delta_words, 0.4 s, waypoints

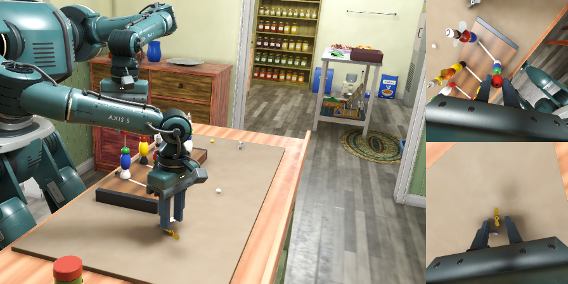R -61 456 788, 0 100 -1, -57 0 -82, 34. L -203 324 1000, 0 100 0, -100 0 -5, 24. Base. Camera 508, 2 33 94, 100 -6 0

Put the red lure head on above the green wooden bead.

R down 21 L down 34 tipaway 0 close 24 B500500500
